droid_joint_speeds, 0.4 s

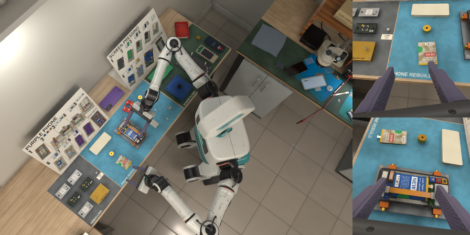R joints 121 62 -123 126 -101 38 29, 493 -150 837, 50 44 -74, 66 -75 0, 98. L joints 116 49 -109 113 -94 49 32, 544 111 886, 51 -39 -77, -60 -80 0, 67. Torso joints 194. Base. Camera 476 314 2499, -14 -28 -95, -97 22 8

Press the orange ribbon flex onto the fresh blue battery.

[-0.04, -0.01, -0.01, 0.02, -0.13, -0.01, 0.07, 0.27, 0.00, 0.00, 0.00, 0.00, 0.00, 0.00, 0.00, 0.48, 0.000, 0.000, 0.000, 0.000]
